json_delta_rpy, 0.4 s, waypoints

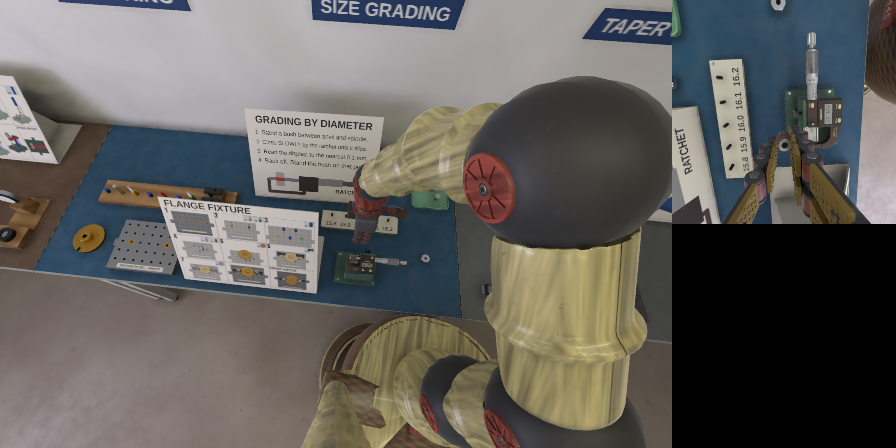R 366 227 147, -2 1 -100, -99 -16 1, 14. Camera 31 210 937, 40 11 -91, 27 -96 0

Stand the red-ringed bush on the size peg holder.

{"arm": {"position": {"x": 88.0, "y": -12.1, "z": -38.9}, "rotation": {"roll": -0.2, "pitch": -0.5, "yaw": 0.0}, "grip": 0.00}}
